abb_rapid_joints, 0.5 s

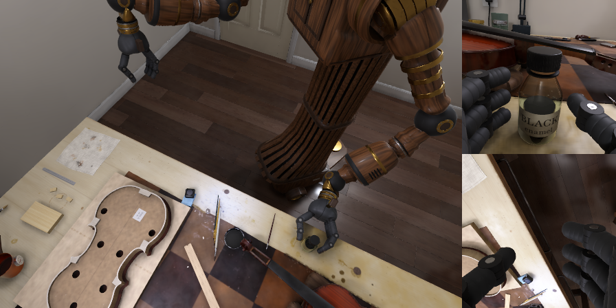R joints 60 -14 52 3 -105 167, 727 -42 258, 8 20 -98, -89 -43 -16, 45, tips 0 -32 144, 23 31 146, 0 30 146, -23 31 146. L joints -36 33 89 -88 -54 -133, 340 611 38, 72 70 -3, 70 -72 0, 55, tips 0 37 145, 23 -36 146, 0 -36 146, -23 -36 146. Torso joints 883. Camera 632 699 847, -15 -50 -85, -95 30 0
T_ROB_R: MoveAbsJ [59.7,-14.5,51.8,3.0,-105.4,166.9], vmax, fine, tool0;
T_ROB_R: g_MoveTo 45.1;
T_ROB_R: Set_thumb [0.0,-32.3,144.4];
T_ROB_R: Set_index [23.0,30.5,146.3];
T_ROB_R: Set_middle [0.0,30.5,146.3];
T_ROB_R: Set_ring [-23.0,30.5,146.3];
T_ROB_L: MoveAbsJ [-36.3,32.5,89.2,-88.1,-53.5,-133.3], vmax, fine, tool0;
T_ROB_L: g_MoveTo 55.1;
T_ROB_L: Set_thumb [0.0,37.2,145.1];
T_ROB_L: Set_index [23.0,-35.6,146.5];
T_ROB_L: Set_middle [0.0,-35.6,146.5];
T_ROB_L: Set_ring [-23.0,-35.6,146.5];
Set_torso [883.2];

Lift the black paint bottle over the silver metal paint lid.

T_ROB_R: MoveAbsJ [59.7,-14.4,51.9,3.0,-105.4,166.9], vmax, fine, tool0;
T_ROB_R: g_MoveTo 45.3;
T_ROB_R: Set_index [23.0,30.6,146.2];
T_ROB_R: Set_middle [0.0,30.6,146.2];
T_ROB_R: Set_ring [-23.0,30.6,146.2];
T_ROB_L: MoveAbsJ [-36.2,32.5,89.1,-88.2,-53.4,-133.2], vmax, fine, tool0;
T_ROB_L: g_MoveTo 36.6;
T_ROB_L: Set_thumb [0.0,27.4,145.2];
T_ROB_L: Set_index [23.0,-25.8,146.6];
T_ROB_L: Set_middle [0.0,-25.8,146.6];
T_ROB_L: Set_ring [-23.0,-25.9,146.6];
